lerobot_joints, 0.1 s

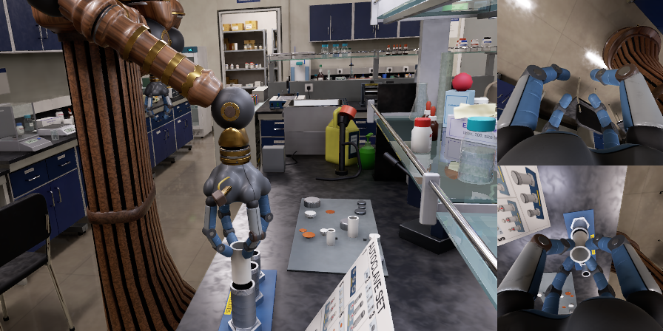R joints 106 105 -124 105 98 -54 -126, 315 -764 216, 0 0 -100, -46 89 0, 35, tips 0 -27 178, 28 0 178, 0 27 179, -27 0 178. L joints -8 -57 96 132 68 -115 108, -56 635 284, 0 0 -100, 90 -43 0, 60, tips 0 40 179, 39 0 178, 0 -39 178, -39 0 178. Torso joints 515. Base. Camera 307 -1538 606, 4 96 -27, 100 -6 -4
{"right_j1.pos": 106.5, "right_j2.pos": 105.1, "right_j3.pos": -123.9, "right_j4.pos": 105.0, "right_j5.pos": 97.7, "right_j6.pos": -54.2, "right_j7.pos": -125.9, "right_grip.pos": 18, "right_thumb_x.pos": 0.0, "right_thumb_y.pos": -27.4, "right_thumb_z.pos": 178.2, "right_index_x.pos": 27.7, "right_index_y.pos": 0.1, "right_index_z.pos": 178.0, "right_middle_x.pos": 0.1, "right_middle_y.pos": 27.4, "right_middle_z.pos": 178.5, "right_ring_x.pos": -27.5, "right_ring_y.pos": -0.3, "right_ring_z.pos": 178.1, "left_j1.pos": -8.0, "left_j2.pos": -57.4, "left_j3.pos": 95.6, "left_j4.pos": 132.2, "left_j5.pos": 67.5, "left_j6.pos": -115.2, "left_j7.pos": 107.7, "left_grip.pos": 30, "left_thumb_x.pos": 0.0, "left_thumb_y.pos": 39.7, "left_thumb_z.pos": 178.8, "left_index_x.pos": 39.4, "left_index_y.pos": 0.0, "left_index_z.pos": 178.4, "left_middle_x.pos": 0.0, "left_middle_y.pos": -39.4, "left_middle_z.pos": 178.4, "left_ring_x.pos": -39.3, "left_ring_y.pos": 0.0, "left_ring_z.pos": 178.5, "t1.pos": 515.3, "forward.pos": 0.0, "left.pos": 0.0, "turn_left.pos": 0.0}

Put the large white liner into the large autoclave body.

{"right_j1.pos": 106.4, "right_j2.pos": 105.0, "right_j3.pos": -123.9, "right_j4.pos": 104.9, "right_j5.pos": 97.6, "right_j6.pos": -54.2, "right_j7.pos": -125.8, "right_grip.pos": 10, "right_thumb_x.pos": 0.0, "right_thumb_y.pos": -17.9, "right_thumb_z.pos": 173.7, "right_index_x.pos": 14.8, "right_index_y.pos": 0.5, "right_index_z.pos": 172.0, "right_middle_x.pos": 0.5, "right_middle_y.pos": 11.3, "right_middle_z.pos": 170.5, "right_ring_x.pos": -14.6, "right_ring_y.pos": 0.5, "right_ring_z.pos": 172.2, "left_j1.pos": -8.0, "left_j2.pos": -57.4, "left_j3.pos": 95.6, "left_j4.pos": 132.2, "left_j5.pos": 67.5, "left_j6.pos": -115.2, "left_j7.pos": 107.7, "left_grip.pos": 30, "left_thumb_x.pos": 0.0, "left_thumb_y.pos": 39.5, "left_thumb_z.pos": 178.4, "left_index_x.pos": 39.8, "left_index_y.pos": 0.0, "left_index_z.pos": 178.6, "left_middle_x.pos": 0.0, "left_middle_y.pos": -39.8, "left_middle_z.pos": 178.6, "left_ring_x.pos": -39.7, "left_ring_y.pos": 0.0, "left_ring_z.pos": 178.6, "t1.pos": 515.3, "forward.pos": 0.0, "left.pos": 0.0, "turn_left.pos": 0.0}
